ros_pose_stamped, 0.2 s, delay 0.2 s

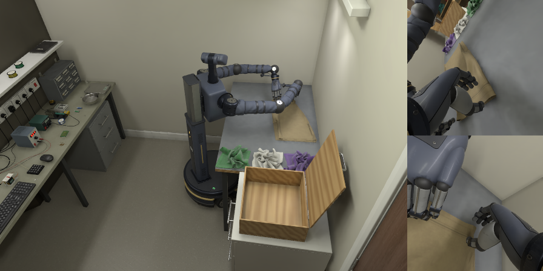R 705 -93 64, -1 0 -100, 61 80 0, 43, tips 15 18 124, 21 76 126, 4 76 125, -13 77 122, -28 78 109. L 599 -9 61, 17 -12 -98, 57 82 0, 43, tips 15 -18 124, 21 -76 125, 4 -76 125, -13 -77 122, -27 -79 109. Base. Camera -700 -1684 1517, 27 70 -67, 91 -41 -7
right_pose: {position: {x: 0.7049, y: -0.0933, z: 0.0635}, orientation: {x: -0.319, y: -0.948, z: 0.001, w: 0.003}}
right_gripper: {position: 0.0429}
right_thumb: {thumb_x: 0.0145, thumb_y: 0.0181, thumb_z: 0.1244}
right_index: {index_x: 0.0210, index_y: 0.0761, index_z: 0.1256}
right_middle: {middle_x: 0.0043, middle_y: 0.0760, middle_z: 0.1255}
right_ring: {ring_x: -0.0129, ring_y: 0.0768, ring_z: 0.1217}
right_little: {little_x: -0.0276, little_y: 0.0783, little_z: 0.1092}
left_pose: {position: {x: 0.5987, y: -0.0092, z: 0.0615}, orientation: {x: 0.298, y: 0.949, z: -0.031, w: 0.099}}
left_gripper: {position: 0.0431}
left_thumb: {thumb_x: 0.0149, thumb_y: -0.0180, thumb_z: 0.1242}
left_index: {index_x: 0.0212, index_y: -0.0760, index_z: 0.1253}
left_middle: {middle_x: 0.0039, middle_y: -0.0763, middle_z: 0.1252}
left_ring: {ring_x: -0.0128, ring_y: -0.0766, ring_z: 0.1217}
left_little: {little_x: -0.0273, little_y: -0.0786, little_z: 0.1090}
base: {forward: 0.0000, left: 0.0000, turn_left: 0.000}

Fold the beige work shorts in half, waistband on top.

right_pose: {position: {x: 0.7094, y: -0.0871, z: 0.0219}, orientation: {x: -0.320, y: -0.948, z: 0.001, w: 0.001}}
right_gripper: {position: 0.0431}
right_thumb: {thumb_x: 0.0147, thumb_y: 0.0179, thumb_z: 0.1244}
right_index: {index_x: 0.0209, index_y: 0.0764, index_z: 0.1255}
right_middle: {middle_x: 0.0044, middle_y: 0.0760, middle_z: 0.1254}
right_ring: {ring_x: -0.0129, ring_y: 0.0769, ring_z: 0.1216}
right_little: {little_x: -0.0276, little_y: 0.0785, little_z: 0.1092}
left_pose: {position: {x: 0.5990, y: -0.0097, z: 0.0231}, orientation: {x: 0.299, y: 0.949, z: -0.031, w: 0.100}}
left_gripper: {position: 0.0434}
left_thumb: {thumb_x: 0.0151, thumb_y: -0.0181, thumb_z: 0.1242}
left_index: {index_x: 0.0212, index_y: -0.0761, index_z: 0.1253}
left_middle: {middle_x: 0.0039, middle_y: -0.0756, middle_z: 0.1252}
left_ring: {ring_x: -0.0128, ring_y: -0.0764, ring_z: 0.1217}
left_little: {little_x: -0.0274, little_y: -0.0784, little_z: 0.1090}
